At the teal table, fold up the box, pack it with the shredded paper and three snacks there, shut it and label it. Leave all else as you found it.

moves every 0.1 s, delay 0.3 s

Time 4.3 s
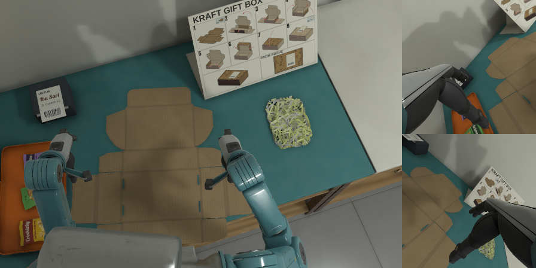C567 R519789359500600500484500599096t515488623i521606624m504606625e556789294 L414780355500600500516500401096t515512623i521394624m504394625e414789289

hold
B497498502
B489492506
B478484511
B468477516
B460471520
B455467523
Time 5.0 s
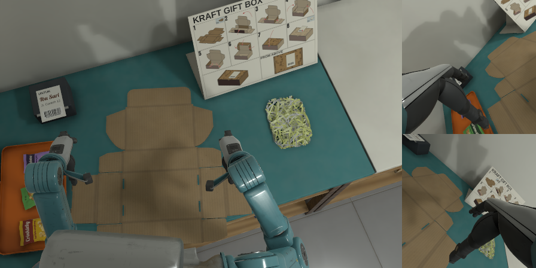C567 R522789355500600500482500598096t515488623i521606624m504606625e560789291 L418780348500600500518500402096t515512623i521394624m504394625e417789284

B452465524
B452465524
B455466523
B460470521
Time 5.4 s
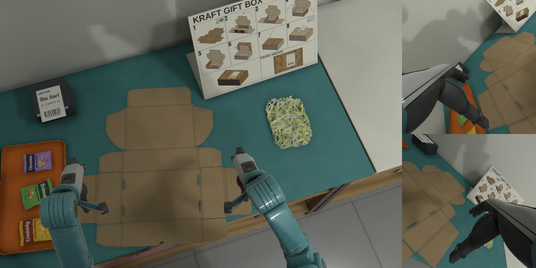C567 R533789340500600500475500597096t515488623i521606624m504606625e574789280 L429780326500600500525500403096t515512623i521394624m504394625e433789264

B467476517
B476483513
B486490507
hold
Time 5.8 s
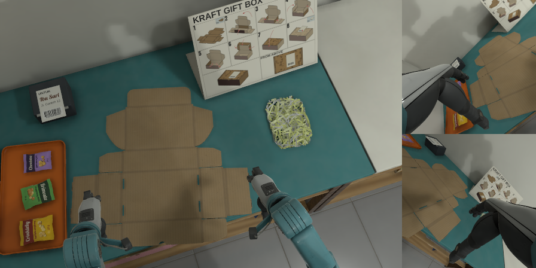C567 R542789330500600500469500595096t515488623i521606624m504606625e588789271 L440780310500600500531500405096t515512623i521394624m504394625e449789245

hold
hold
hold
hold
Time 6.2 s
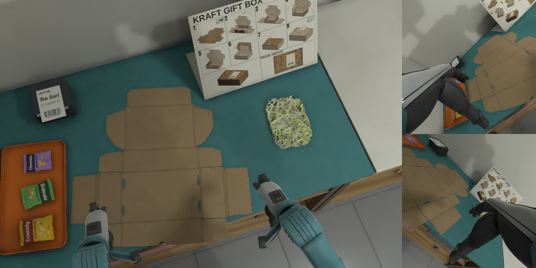C567 R544789328500600500468500595096t515488623i521606624m504606625e591789269 L442780307500600500532500405096t515512623i521394624m504394625e452789242

hold
hold
R494505506499508508500 L494507511502495492500e494501499
R488510511499517515500 L488514523504490485500e487501498
R485512514498520518500 L484517528505488482500e484501497
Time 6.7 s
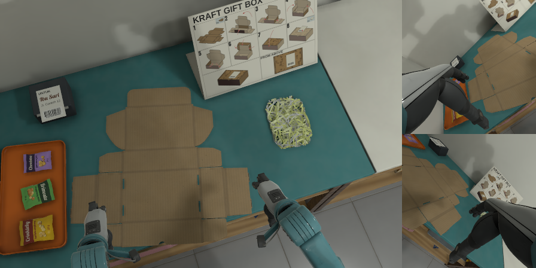C567 R544789328500600500468500595096t515488623i521606624m504606625e591789269 L441780307500600500532500405096t515512623i521394624m504394625e452789242

R486511515498520518500 L484516527506488482500e484500497
R487511515499520518500e478508484 L485516527506487482500e483500496
R486511515499520518500e488505487 L485516527506487481500e483499497
R486510516499520518500e497502492 L484516527506487481500e483499497
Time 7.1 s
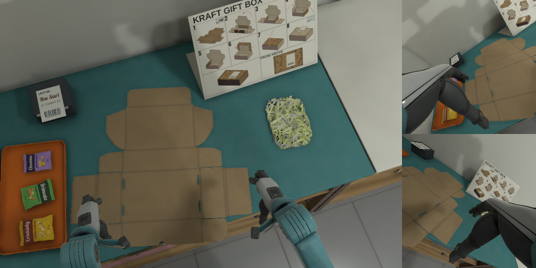C567 R537793334475597500495499600096t515488623i521606624m504606625e582794263 L436787318523597508546496411096t515512623i521394624m504394625e446789241

R487510516499520518500e499501495 L484517528506487482500e483498498
R488510516499520518500e499501496 L484517528506488482500e483497499
R487509516498520518500e497501497 L483516527506488482500e483496499
R488509517498520519500e495501499 L482516527506487481500e483495500
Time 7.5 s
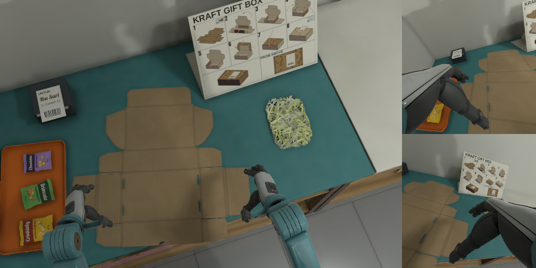C567 R531797340454589507521503598096t515488623i521606624m504606625e578795259 L431792328543588520559490420096t515512623i521394624m504394625e438789240

R488509519499520519500e494501500 L483517527505487482500e484495502
R489511520499520518500e494501501 L484521528505488483500e485494504
R490514521499519517500e494500503 L486524528505490485500e486492506
R492524522499515514500e502498508 L490528523503493491500e486491506
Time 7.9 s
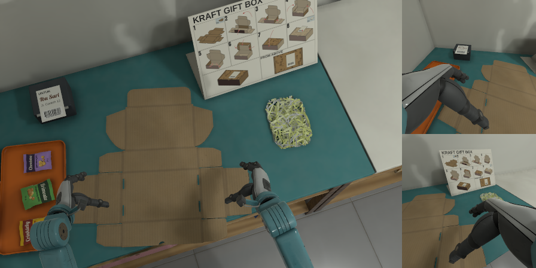C567 R524801349434572524549517585096t515488623i521606624m504606625e576796259 L424800342562569538569476431096t515512623i521394624m504394625e431787241

R494531522499510509500e509496513 L495529517e488491506
R498526515500505505500e508497510 L498522511501499500500e494494505
R500516507 L499513505e499498503
L500505501
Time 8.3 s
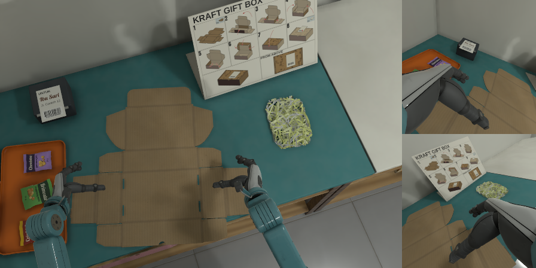C567 R520808357428559537561529573096t515488623i521606624m504606625e577795263 L419809352567558547571469437096t515512623i521394624m504394625e425783244

hold
R500500500
hold
R500501500 L500502500
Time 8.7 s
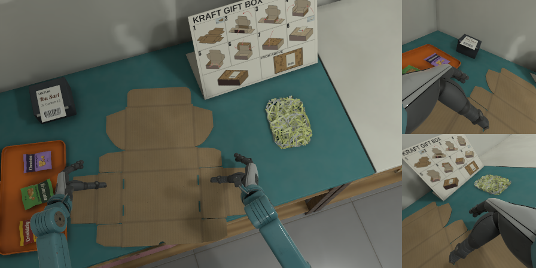C567 R520814360427557539562531572096t515488623i521606624m504606625e578795263 L419814354566557548572470437096t515512623i521394624m504394625e425782245

R500508500 L500509500
R500516500 L500516499e497499499
R500520500 L501520499e494499498
R500519499 L500519499e497499500
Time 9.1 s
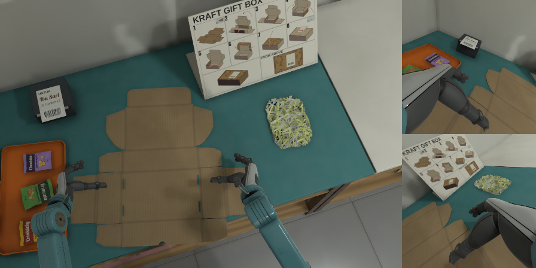C567 R520816360428557539562531572096t515488623i521606624m504606625e578795263 L419816354566557548572470437096t515512623i521394624m504394625e425782245

R500512499 L500512500e500500501
hold
R500501500
hold
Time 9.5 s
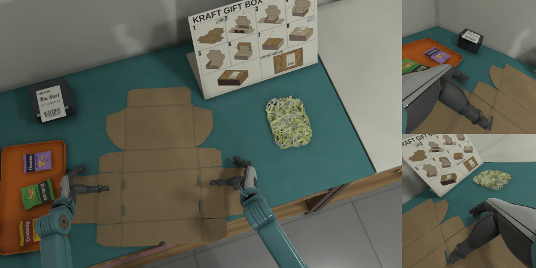C567 R520823360427557539562531572096t515488623i521606624m504606625e577795261 L419823353566557548572470437096t515512623i521394624m504394625e424782244

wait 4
L501501498500499500500
R501500495500498500500 L504501487500497500500
R501501490500495500500 L507501475500495500500
R501501488500494500500 L510502469500495500500
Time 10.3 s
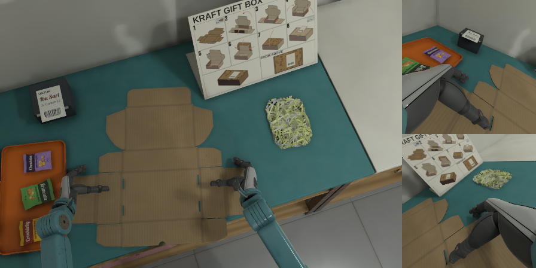C567 R520823360428557539562531572096t515488623i521606624m504606625e577795261 L419823353566557548572470438096t515512623i521394624m504394625e424782244

R501502489500494500500 L511504469500495499500
R501502489500494500500 L511505470500494499500
R500502489500494500500 L512505471499494500500
R500503488499494500500 L512506471499495500500
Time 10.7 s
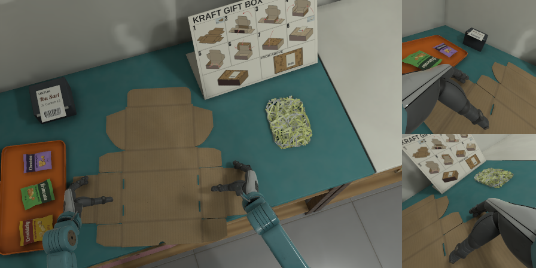C567 R520823356425557533557531576096t515488623i521606624m504607625e582795259 L423823342562557553576470443096t515512623i521394624m505394625e427790230

R501502488499494500500 L512507470499495499500m497501500
R501502488499495500500 L512508470499494499500
R500503488500495500500m498498501 L513509470498494499500
R500503488500494500500m498497501 L512511470498495498500
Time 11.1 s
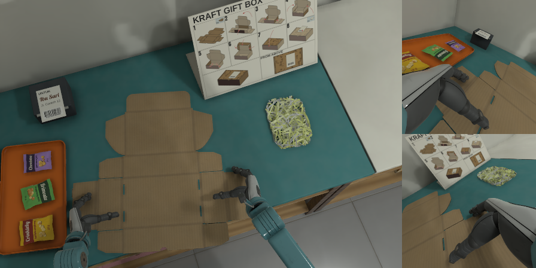C567 R521824350422557526549530582096t515488623i521606624m505608625e588793258 L428824328556557560582471451096t515512623i521394624m507392625e435795217

R500503489499494500500 L512511472498495497500m495504501
R500503493m497495501 L509511481m494505502
R499503497m497494501 Lm492507502
Rm496493501 Lm491508503
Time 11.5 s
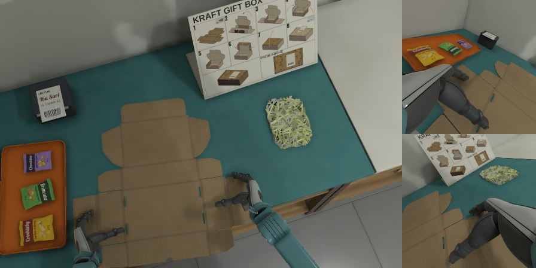C567 R521824346421558521544529585096t515488623i521606624m506610625e593792256 L432825318551556565586473456096t515512623i522394624m510390624e444797205

Lm490509503
Rm496492501 L502508500495501497500m490510503
L497502510495503496500m489510502e476497513
Rm496492501 L491497522495506496500m489510502e460494524
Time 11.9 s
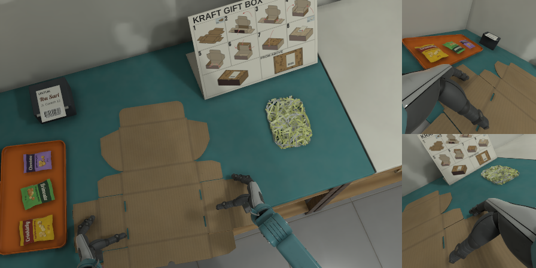C567 R522824345421558520543529586096t515488623i521606624m505609625e593792256 L432825317550556566586473457096t515512623i522395624m510390625e445797203

Rm497492502 L485497532495509495500m490507501e458491536
R498503499m497492502 L481498536495510496500m494501500
L484504528497508497500m494496499
Rm497497501 L489510517498505498500m497492499
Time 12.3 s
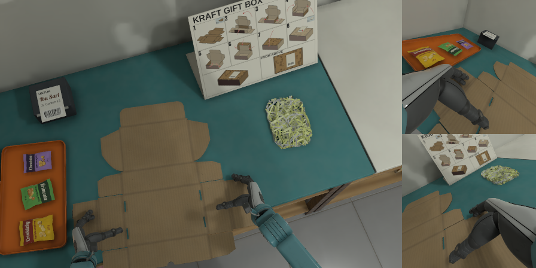C567 R522824345421558520543529586096t515488623i521606624m504606625e593792256 L428823324556558559582469452096t515512623i521394624m500403627e433795211

L495511508m498488499
Rm498499500 Lm498483499
R499503501498500501500m498500500 Lm498479499
Rm498501500 Lm498476498
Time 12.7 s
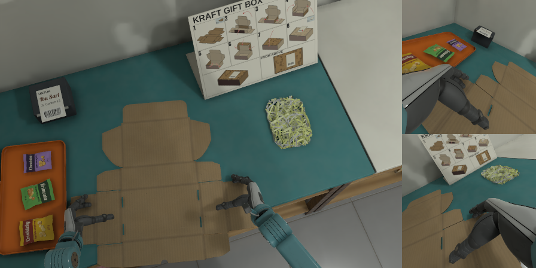C567 R521824345421558520543529586096t515488623i521606624m503602626e593792256 L423824332562558554578467447095t515512623i521394624m499410626e426791221

Rm498502500 Lm499473497
Rm498503500 Lm499472496
Rm498503499 Lm500472495
Rm498504499 L499508500498501499500m500473495
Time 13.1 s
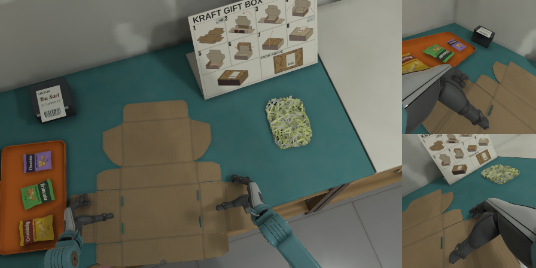C567 R521824345420557520542530586096t515488623i521606624m503602626e593792256 L424824332561558554578467447096t515512623i521394624m502406626e426792221

Rm499505499 L498508499m498476495
R500503501 L497507499m496480495
Rm499506499 Lm496484495
R501503501 L498507498m495488496
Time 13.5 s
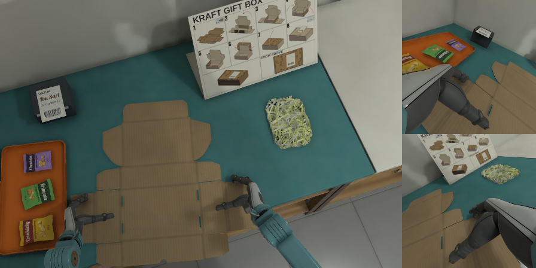C567 R521824344420557519542530586096t515488623i521606624m504603625e593792256 L424823332562558553577467446096t515512623i521394624m508388625e426791221

R501502501m498506499 L500506490498498499500m494490497
R502502501m498507499 L503506483498496499500m491493498
L506507481497495498500m490498499
R502502500m498507499 L508508481497495498500m489503501
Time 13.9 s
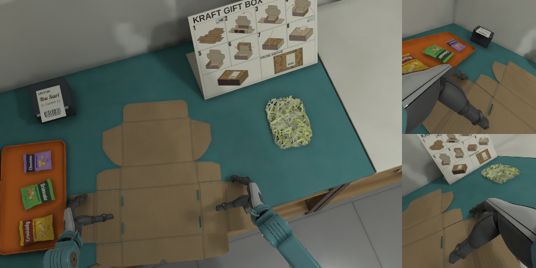C567 R521824344420557519542530585096t515488623i521606624m504604625e594792256 L423824330561558554578468446096t515512623i521394624m510381623e426792219

R503502500 L509508480497496498500m488507503
R503502500498500500500m498506499 L510509480497496498500m488510503
L509509480497495498500m488513504
L510510480496495497500m489515504
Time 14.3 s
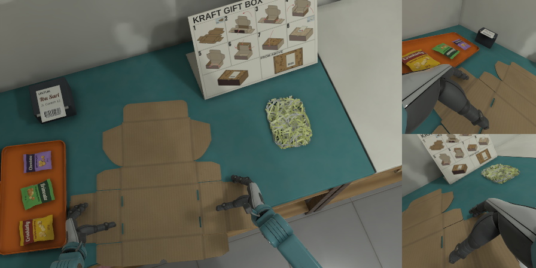C567 R522824344420557519542530586096t515488623i521606624m504608625e594791255 L426824322557558559582469451096t515512623i521394624m509378622e431794211

R502502500m497503500 L510510480496496497500m490516503
L509511481496496497500m490516503
Rm497502500 L507510488m489514502
Lm489511502
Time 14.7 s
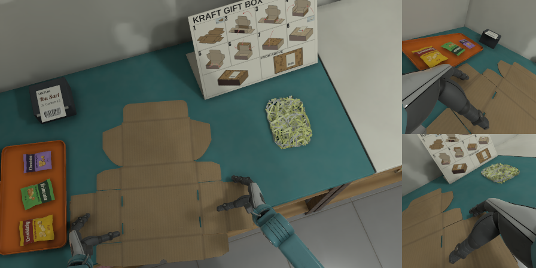C567 R522824344420557518541531586096t515488623i521606624m505608625e595791256 L429824316553558562584470456096t515512623i521394624m508388624e437796203

Rm497501499 Lm489509501
L503510497m490507501
Rm497500499 L503506498m490506501
L501490502496501496500
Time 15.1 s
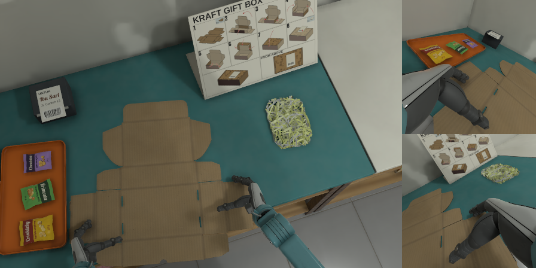C567 R522824344420557518542531586096t515488623i521606624m504609625e595791256 L430824314552558563586470458096t515512623i521394624m504397625e439796201

Rm497499500 L498477509496502496500m491502501
L492478523498505498500m498498500
L487490534499508499500m506494499
Rm497499501 L484498538500510499500m508494499
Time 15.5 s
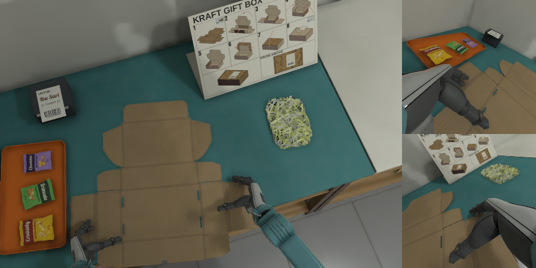C567 R522824344420557518542531586096t515488623i521606624m504608624e595791256 L429818316555558560584466457096t515512623i521394624m495401626e437796204

L483499538501510499500
Rm498499501 L483499538501509499500m504498500
L485499535500508499500m502499500
Rm498498500 L491499521
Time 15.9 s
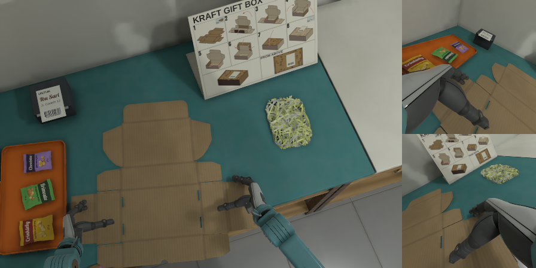C567 R522823344420557518542531585096t515488623i521606624m504608625e595791256 L423816332563557552576465445096t515512623i521394624m503395625e426792220

hold
hold
hold
hold
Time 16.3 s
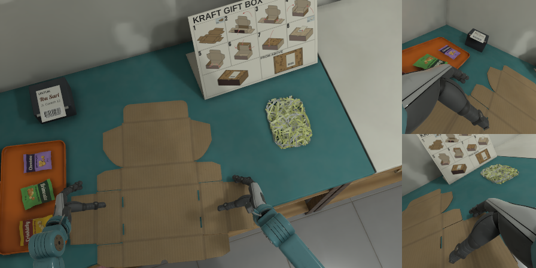C567 R522824344420557519542531585096t515488623i521606624m504607625e595791256 L419816339567557548573464441096t515512623i521394624m504394626e421787230

L502516497502500502500
L503529494504500504500
L503523494
Rm498498501 L501508496
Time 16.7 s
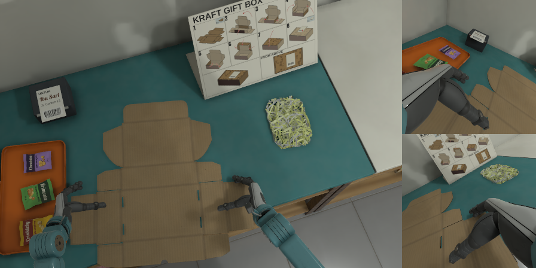C567 R522824344420557518542531585096t515488623i521606624m504607625e595791256 L420820338565558549573467441096t515512623i521394624m504394626e422788229

L503501490501498500500
L505500481500495500500
L506500477500494500500
L507501477500494500500
